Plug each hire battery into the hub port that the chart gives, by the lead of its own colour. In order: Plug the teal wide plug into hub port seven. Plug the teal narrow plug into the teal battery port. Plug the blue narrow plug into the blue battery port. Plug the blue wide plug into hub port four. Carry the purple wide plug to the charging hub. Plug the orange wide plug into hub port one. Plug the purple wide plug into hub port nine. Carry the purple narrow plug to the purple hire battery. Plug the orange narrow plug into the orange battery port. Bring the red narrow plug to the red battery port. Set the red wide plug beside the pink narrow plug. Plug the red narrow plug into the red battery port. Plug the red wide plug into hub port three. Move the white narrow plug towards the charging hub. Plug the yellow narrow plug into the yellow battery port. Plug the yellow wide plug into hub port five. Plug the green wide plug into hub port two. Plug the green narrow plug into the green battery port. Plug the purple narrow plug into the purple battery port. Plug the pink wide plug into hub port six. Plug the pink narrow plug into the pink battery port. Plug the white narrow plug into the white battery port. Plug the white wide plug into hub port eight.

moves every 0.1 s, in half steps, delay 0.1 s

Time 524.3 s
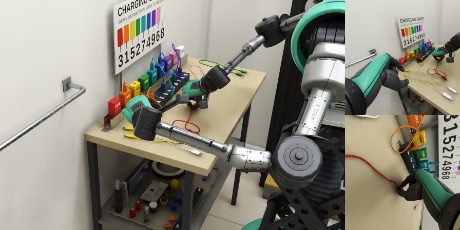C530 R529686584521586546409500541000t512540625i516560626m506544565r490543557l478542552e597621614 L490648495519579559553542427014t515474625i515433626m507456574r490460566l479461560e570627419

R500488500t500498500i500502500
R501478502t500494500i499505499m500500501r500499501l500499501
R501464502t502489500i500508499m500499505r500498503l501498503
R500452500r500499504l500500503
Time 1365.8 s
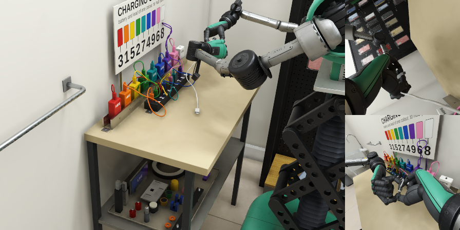C530 R551653654502564423401492491012t515527625i515566626m507543574r490540566l478539560e652635667 L551657653498525597400494499003t518466606i518442608m507455563r490458556l478459551e564626534

Lt499498499
Ri499500499 Li501505498
Li501504498m500500499r500499499
Lt499499499
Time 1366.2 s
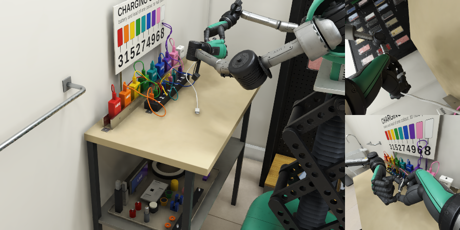C530 R551653654502564423401492491012t515527625i515566625m507543574r490540566l478539560e652635667 L551657653498525597400494499002t518467606i519443608m507456566r490458559l478460553e564626534

Ri500501500 Li500503498m500500501r499500500
Lr500501501l501500501
Lm500500502r500501502
Rt500504500i500499501
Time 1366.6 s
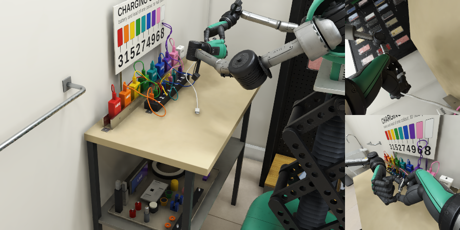C530 R551653654502564423401492491012t515528625i515566625m507543574r490540566l478539560e652635667 L551657653498525597400494499002t518466606i518442608m507456566r490458559l478460554e564626534

R502498499499502503500t500506500i500497501
R504496498499506503500t500506500i500496501
R504498498499504503500t500506500i501494500
Rt500506500i501492500 Lt499499500
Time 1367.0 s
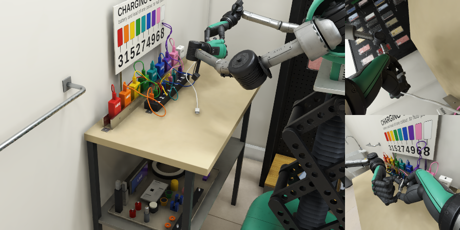C530 R552653654499564423401491494006t515533625i515563626m507543574r490540566l478539560e654636667 L551657653498525597400494499002t518466606i518442608m507456567r490459560l479460554e564626534

Rt500501499i501492499
Rt500503499i500496499
Rt500509497i501491497m500500499r500500499l500500499
Rt501515496i502487496m500500497r500500497l501500497
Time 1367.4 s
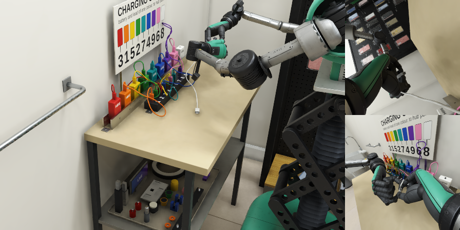C530 R551653654499564423401490493002t515534625i516559626m507543574r490540566l478539560e654636667 L551657653498525597400494499002t518467606i518442608m507456567r490459560l479460554e564626534

R500498500t502517495i503485495
Rm500500497r500500497l501501497
Rm500500497r500500497l501500498
Rm500500497l500500498
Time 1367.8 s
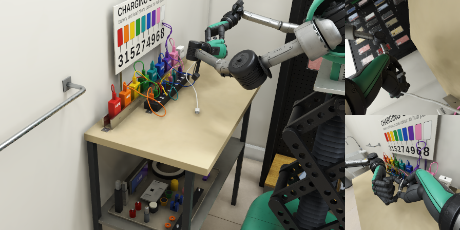C530 R552653654499564423401490493000t515535625i517558626m507543571r490540562l479540556e654636667 L550657653498525597400494499002t517467606i518442608m507456567r490459560l479460554e564626534

Rm500500497r500500497l500500498
hold
Rm500500497r500500497l500501498
hold
Rm500500497r499501498l500501498
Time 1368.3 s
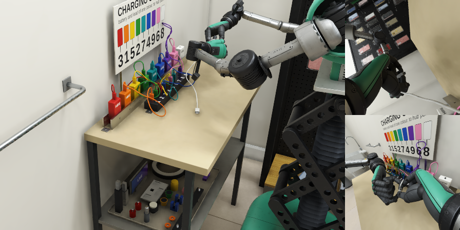C530 R552653654499564423401490493000t515535625i517558626m507544566r491540558l479540553e654636667 L550657653498525597400494499002t517467606i518442608m507456567r490459560l479460554e564626534

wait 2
Rm500501499r500502499l500501499 Li500502499
L502502499t501500500i500501500
Lt500501500i500499500
Lt500502500i500498500
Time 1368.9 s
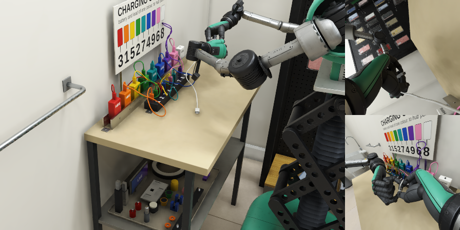C530 R552653654499564423401490493001t515535625i517558626m507544563r490542556l478542551e654636667 L551657653498525597400494499003t517467607i518442608m507456567r490459560l479460554e564626534

L500500500t500503500i500497499
Lt500503501i500497500
Lt500505500i499495500m500500503r500500502l500500502
Lt500503500m500501505l500502503
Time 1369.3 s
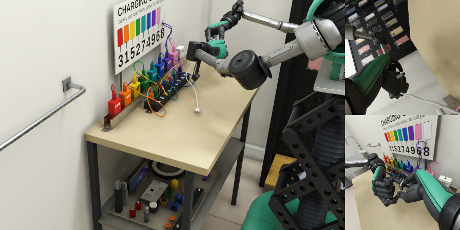C530 R551653654499564423401490493001t515536625i517558626m507545563r490542556l478542551e654636667 L551657653498525597400494499007t517470607i518439608m507456567r490459560l479460554e564626534

Lt500500499m500501505r500500502
Lm500500504r500500502l501501503
Lr500500502
L500500500r500500502
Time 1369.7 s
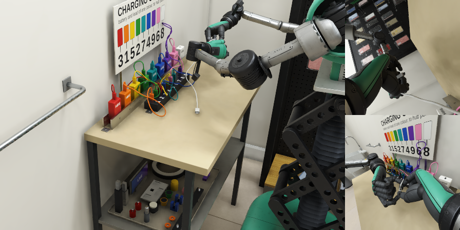C530 R551653654499564423401490493001t515536625i517558626m507545563r490542556l478542551e654636667 L551657653498525597400494499011t517472606i517435608m507457572r490459562l478461557e564626534

Lr500500502l500500501
hold
Lr500501501
Lr500501501
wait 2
L500498496
L500498491
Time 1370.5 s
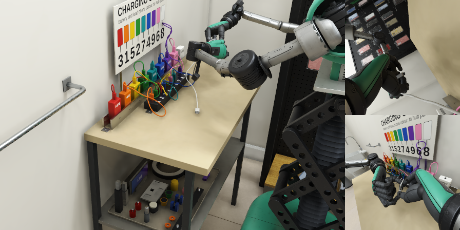C530 R551653654499564423401490493001t515536625i517558626m507545563r490542556l478542551e654636667 L551657653498525597400494499010t517471606i517435608m507456574r490460566l479461559e564626534

L502498484
L505496481
L507492475
L509488470
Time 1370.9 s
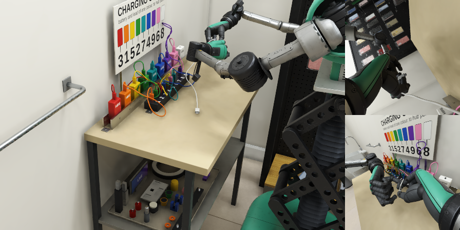C530 R551653654499564423401490493001t515536625i517558626m507545563r490542556l478542551e654636667 L551657650498525597400494499010t517471606i517435608m507456574r490460566l479461559e563627531

L511480465
L514474463
L514478468
L509484476
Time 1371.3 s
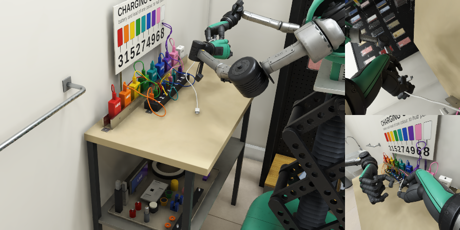C530 R551653654499564423401490493001t515536625i517558626m507545563r490542556l478542551e654636667 L553653643497525597400494499010t517471606i517435608m507456574r490460566l479461559e562627522

L506492489
hold
L500500500
hold
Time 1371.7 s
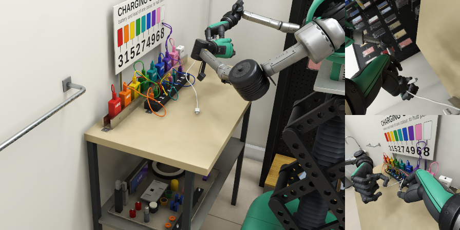C530 R551653654499564423401490493001t515536625i517558626m507545563r490542556l478542551e654636667 L555651640498525597400494499010t517471606i517435608m507456574r490460566l479461559e562627518

hold
hold
R497498508502504499500
R495498518504508498500
R488494532505514498500
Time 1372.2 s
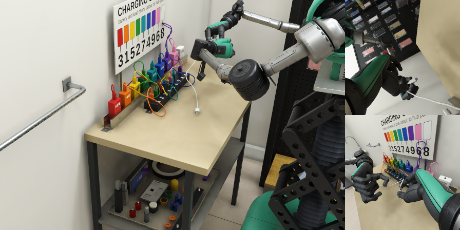C530 R551653654498564423401490494001t515536625i517558626m507545563r490542556l478542551e654636667 L554651640498525597400494499010t517471606i517435608m507456574r490460566l479461559e562627518

R482492545505518498500
R481490552507522497500 L498498501500498500500
R478492555509524496500 L496496502500496500500
R475490552510524498500 L495494502500492500500
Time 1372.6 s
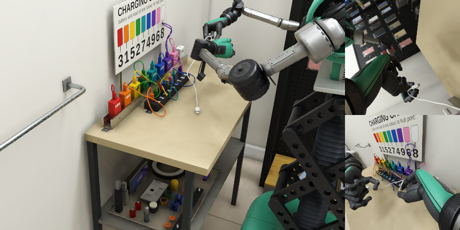C530 R548652663490567427400492506001t515536625i517558626m507545563r490542556l478542551e654634669 L554651640497525597400494499010t517471606i517435608m507456574r490460566l479461559e562627518

R471492550508524499500 L492492501500488500500
R468496542507524497500 L490490502500484500500
R461500536507522497500 L488488503500480500500
R457502532509520496500 L486486504500480500500
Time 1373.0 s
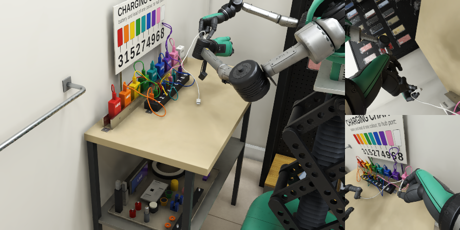C530 R541650674480572433403494523001t515536625i517558626m507545563r490542556l478542551e651632671 L552649640489525596401494490010t517471606i517435608m507456574r490460566l479461559e562627516

R457502532509520496500 L486486504500480500500
R457500532508522499500 L485486505500480500500
R457500532508522499500 L486488504500480500500
R458502529507520497500 L491490504500484500500
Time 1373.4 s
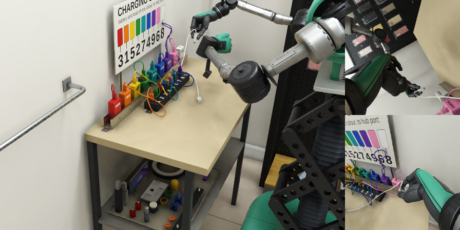C530 R532651681472576441407494537001t515536625i517558626m507545563r490542556l478542551e645629671 L549647641475525593403494476010t517471606i517435608m507456574r490460566l479461559e561626512

R464502527507518497500 L494492501500490500500
R471502519505514498500 L496496500500494500500
R482500514504510500500 L498498501500496500500
R492498508
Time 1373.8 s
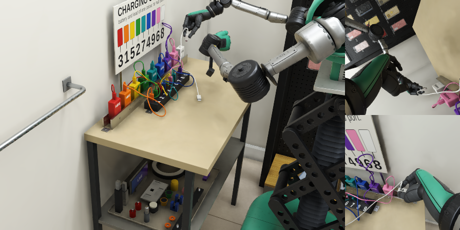C530 R525652687467579448412494547001t515536625i517558626m507545563r490542556l478542551e639627670 L547645642467525591405494468010t517471606i517435608m507456574r490460566l479461559e560625511

R498498501
hold
hold
R500500500
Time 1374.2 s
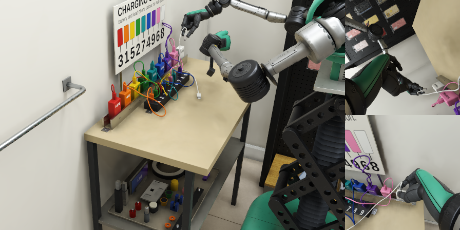C530 R523651688465579450413494550001t515536625i517558626m507545563r490542556l478542551e638627670 L547645642466525591406494467010t517471606i517435608m507456574r490460566l479461559e560625511

hold
hold
hold
hold
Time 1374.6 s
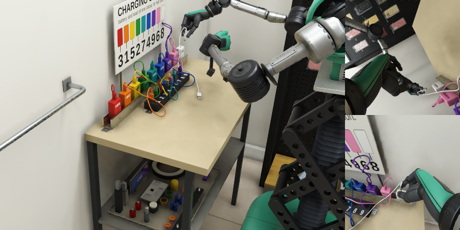C530 R523652688465579450413494550001t515536625i517558626m507545563r490542556l478542551e638627670 L547645642466525591406494467010t517471606i517435608m507456574r490460566l479461559e560625511

R498502501
R494508501499500498500
R488512503498500496500
R485516505497500497500
R483516505497500497500
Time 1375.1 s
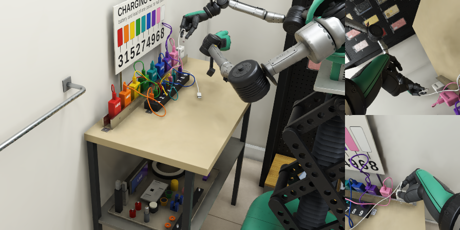C530 R521654689467579449413495550001t515536625i517558626m507545563r490542556l478542551e636627670 L547645642466525591406494467010t517471606i517435608m507456574r490460566l479461559e560625511

R485516505
R489512505499500498500
R493510503499500498500
R496504500
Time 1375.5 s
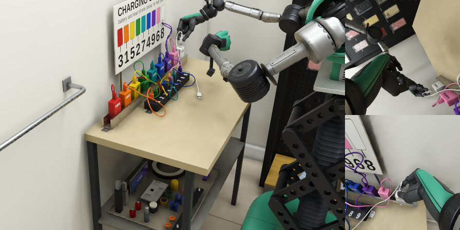C530 R518657690468579448413498549001t515536625i517558626m507545563r490542556l478542551e631625668 L547645642466525591406494467010t517471606i517435608m507456574r490460566l479461559e560625511

hold
hold
hold
hold
R499502503502500495500
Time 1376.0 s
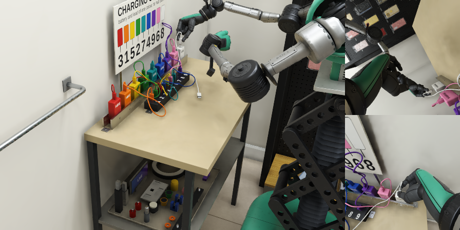C530 R518657690468579447413498550001t515536625i517558626m507545563r490542556l478542551e631624668 L547645642466525591406494467010t517471606i517435608m507456574r490460566l479461559e560625511

R499506503504502489500
R498506501
R500504500503500497500
R500502500
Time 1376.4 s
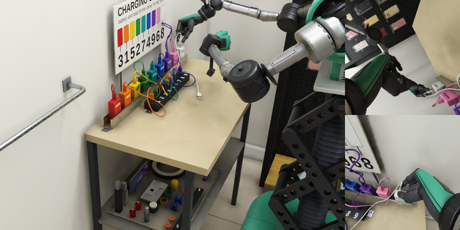C530 R518659690472581449414501550001t515536625i517558626m507545563r490542556l478542551e629623668 L547645642466525591406494467010t517471606i517435608m507456574r490460566l479461559e560625511

hold
hold
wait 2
R500504500t502518494i502483493
R502506499i502482493
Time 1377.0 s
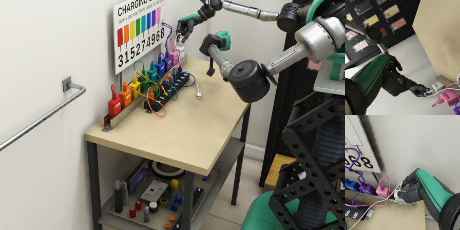C530 R518659690472582450413501550001t515536625i517558626m507545563r490542556l478542551e629623668 L547645642466525591406494467010t517471606i517435608m507456574r490460566l479461559e560625511

R502508499r500501499
R500508500
hold
hold
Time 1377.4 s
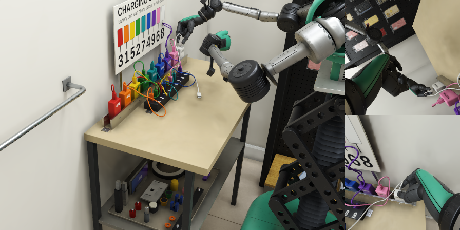C530 R518660690472582450413501550000t514536625i517558626m507545563r490543556l478542551e629623668 L547645642466525591406494467010t517471606i517435608m507456574r490460566l479461559e560625511

hold
hold
hold
R500508500t503525490i503476489
